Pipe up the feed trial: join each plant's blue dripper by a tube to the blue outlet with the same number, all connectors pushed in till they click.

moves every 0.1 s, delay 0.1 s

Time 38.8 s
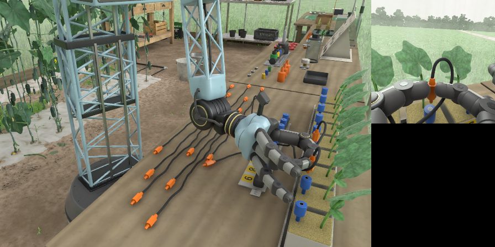C527 R565585378570506429428500430005t500483658i530595676m500512661r470595676e497473463

R500506500
R500505500
R500506500
R500507500e503507502
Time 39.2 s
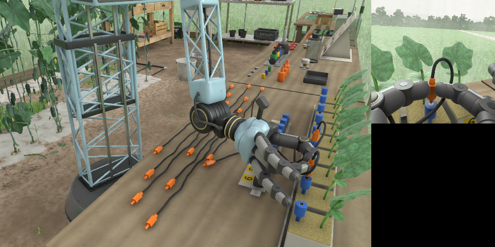C527 R565588378570506429428500430005t500483658i530595676m500512661r470595676e497475463

R500509500
R500512501
R500515501
R499517501
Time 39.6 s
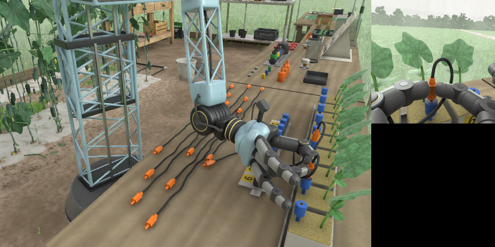C527 R566590378570507428428500430005t500484658i530595676m500512661r470595676e498477463

R499520501
R499520501
hold
hold
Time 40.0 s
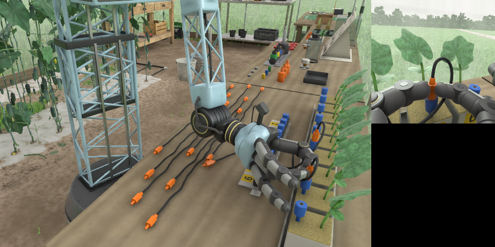C527 R566591378569507428428501431005t500484658i530595676m500512661r470595676e498479463

R499509500t500518489i500502499m500471479r500502499
R499502500t500507495i500514493m500486490r500514493
R500500500t500495500i500521487m500505497r500521488
Rt500490502i500524484m500512499r500516490
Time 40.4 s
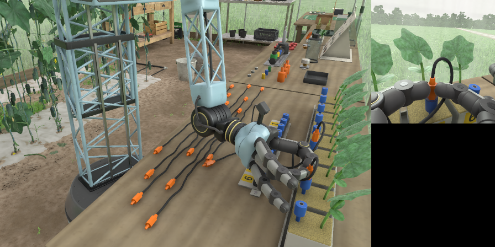C527 R566591378569508428428501431005t500484658i530599674m500512661r470600674e498478463

Rt500489502m500513500r500514489
R497500502t500498501i500510492m500504502r500511491
R490496509t500500499m500501501
R482490518500499501500t500498499m500503501e502482502
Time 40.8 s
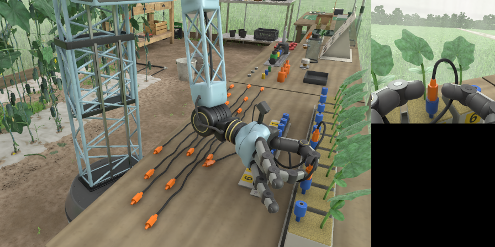C527 R566591378569507428428500431024t500475659i530623659m500523660r470620660e498477463

R474486527505499505500t500496500m500505500e508462509
R470483532509499509500t500496500m500504500r500501499e506444512
R468482534512500512500e500437512
R467483534514500514500e495435513
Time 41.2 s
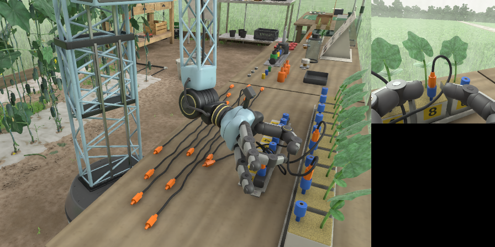C527 R556586388569517430429500430029t500474658i530625657m500526660r470624657e499463466

R467485534515499515500e493435516
R468487534513495518500
R468490533510490521500
R474497525505484522500
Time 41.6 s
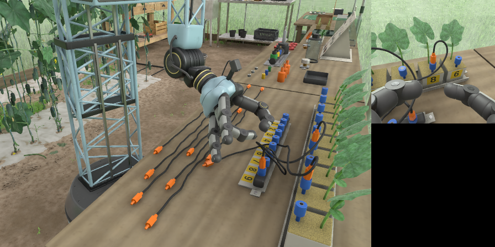C527 R542580402564544437430498429030t500472658i530625657m500526660r470625657e497437472

R482503516500479520500
R488507511497476519500e499490505
R489507510496476518500e502493506
R489507510496476518500
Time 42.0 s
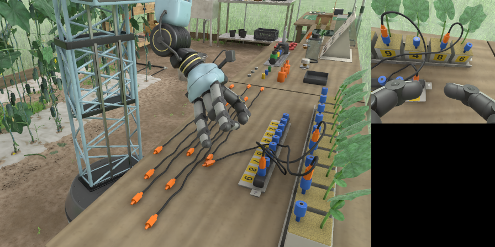C527 R534581410563563454454482413030t500472658i530625657m500526660r470625657e494427476

R489507510495477517500
R489507509495477517500
R490507511496477517500
R490506510496477518500e508496509
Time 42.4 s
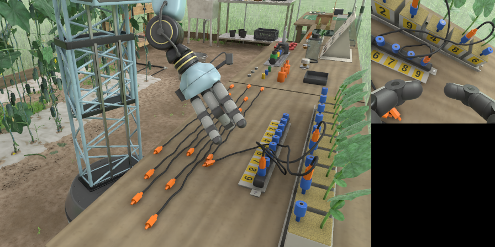C527 R529584415559575469492468406030t500472658i530625657m500526660r470625657e496425478

R490507510496477518500e511497511
R490508510496477518500e513499512
R490508511496477517500e514500513
R490507510495477517500
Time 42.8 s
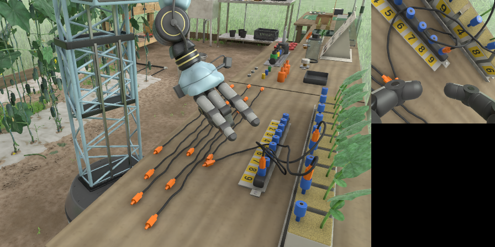C527 R524588420546587482532465412030t500472658i530625657m500526660r470625657e500424482

R490508511495477517500
R491512512495477518500
R491518511496478517500
R493529508497483513500
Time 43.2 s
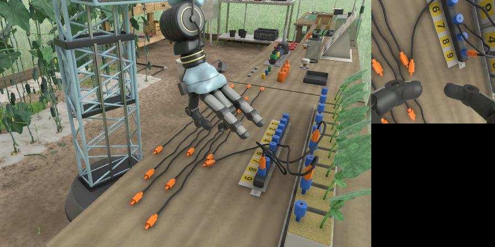C527 R520592424529595488567471431030t500472658i530625657m500526660r470625657e507425488

R495540505497489509500
R497540503498495505500
R500531502
R500517501500500500500
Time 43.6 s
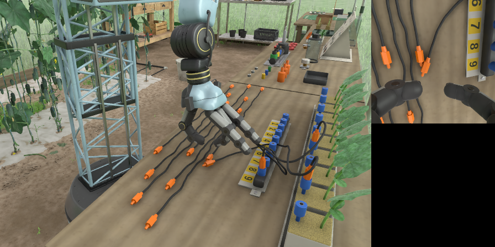C527 R517606426518598489582479446030t500472658i530625656m500526660r470625657e514437489

Ri500499501
hold
Ri500499501
R500500501
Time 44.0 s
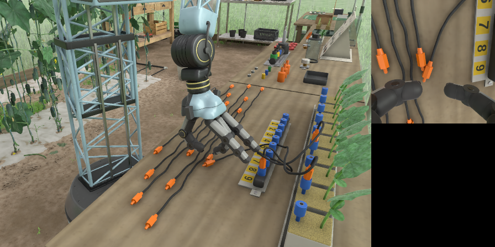C527 R517610426518598489582479446030t500472658i530625656m500526660r470625657e514440487

R501506502499499499500i500499501
R502513503498498498500
R502518504498498498500i500498501
R502519504499498498500
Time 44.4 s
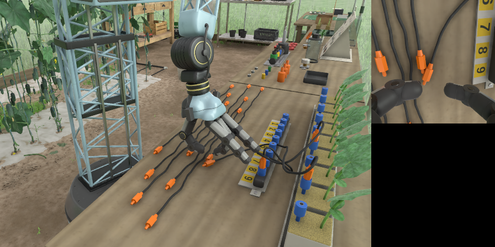C527 R518612427519597488582477447031t500472658i530626656m500526660r470625657e514442486

R501516503499498498500
R500513502t500501500m500498500
R500510501t500505500i500501500m500495500
R501507501m500495500
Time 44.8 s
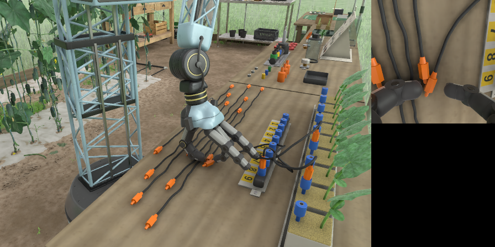C527 R518619428522597487582474449030t500472658i530624657m500526660r470625657e515448485

R501505500m500495500
Rt500503501m500495500
Rt500498501m500495500
Rm500495500
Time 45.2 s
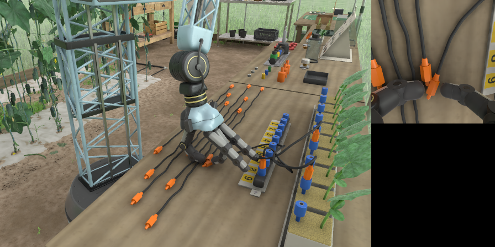C527 R518620429522597487582475449021t500475657i530626656m500520660r470625657e515449484

Rt500498500m500495499
Ri500499501m500495500
R501503500t500499501m500495500
Rm500495500
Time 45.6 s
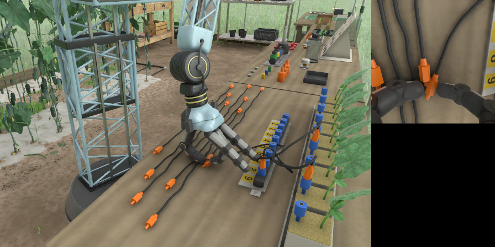C527 R518620428522597487582475449016t500474657i530626656m500514660r470625657e515449484

Rt500502501m500497499
Rt500509498i500496503m500488493r500496504
Rt500516494i500493506m500478485r500493506
Rt500522489i500492507m500470476r500493506
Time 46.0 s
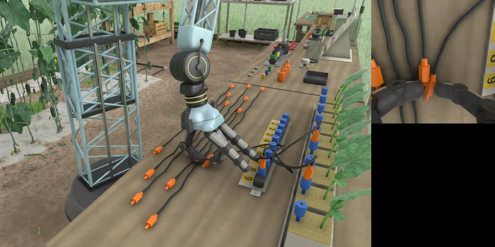C527 R518620428522597487582474449013t500475657i530625657m500512661r470624657e515449484

Rt500522489i500492506m500469477r500492506
Rt500522488i500492506m500469476r500492506
Rt500523488i500492506m500468476r500492506
Ri500492505r500492505
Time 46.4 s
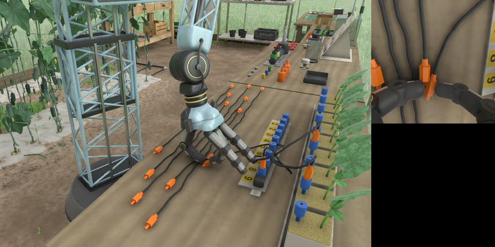C527 R518620428522597487582474449013t500476658i530616664m500512661r470615665e515449484

Ri500492505r500492505
Rt500522487i500492505m500473482r500492505
Rt500522486i500492505m500479489r500492504
Rt500519488i500492505m500480489r500494503
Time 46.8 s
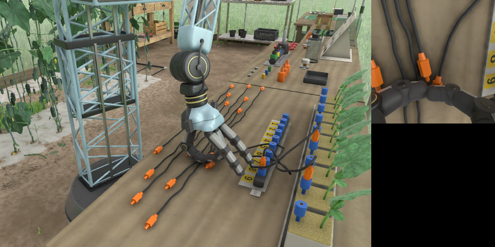C527 R518621428522597487582474449000t500481657i530609669m500500652r470605672e515449484

Rt500520488i500492505m500479488r500496502
Ri500492504m500478487r500496502
Rt500521487i500495503m500478485
Rt500522487i500496502m500477485r500497501
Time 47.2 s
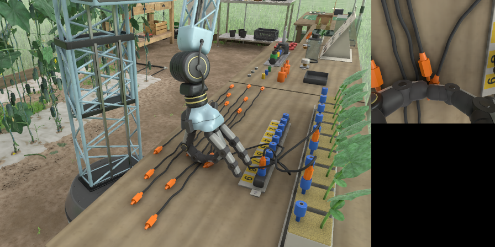C527 R518621428522597487582474449000t500482658i530601674m500499654r470598675e515449484

Ri500496501r500498501
R500502500t500522486i500498501
R500501500i500497501m500476484r500499500
R500500500i500497501m500476483
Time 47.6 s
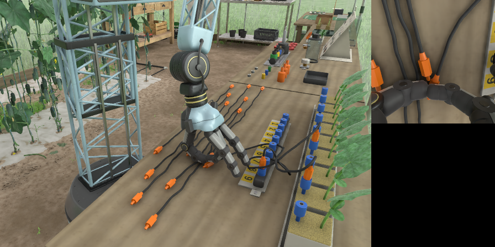C527 R518620428522597487582474449000t500482659i530598675m500500655r470595676e515449484

R500497500
R500494500t500522485
R500491500m500475482
R500489499
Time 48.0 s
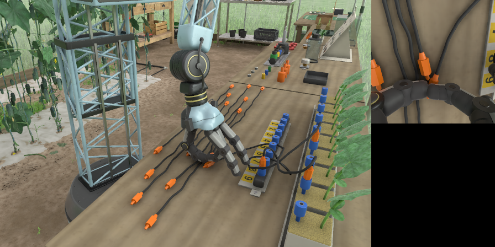C527 R518619428522597487582474449000t500483659i530595676m500500656r470594676e515447485

R500489499t500522485m500475482e501491505
R500492500e501494504
hold
hold
